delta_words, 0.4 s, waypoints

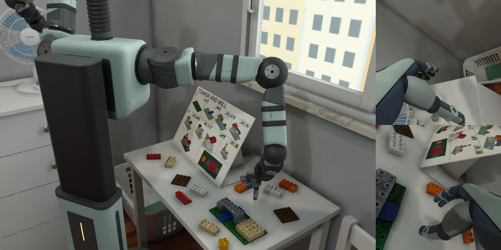R 215 723 964, -2 100 0, -14 0 99, 50, tips 12 8 104, 19 70 105, 5 71 105, -8 34 55. L -562 325 1425, 0 100 0, -41 0 -91, 81, tips 13 10 103, 18 -89 104, 3 -90 105, -11 -90 102. Base. Camera 792, -1 43 90, 100 1 0

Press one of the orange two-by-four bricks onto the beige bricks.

R right 46 down 5 away 29 cw 17 close 6t501500500i500499500m501498500r499500500 L right 0 B500500500
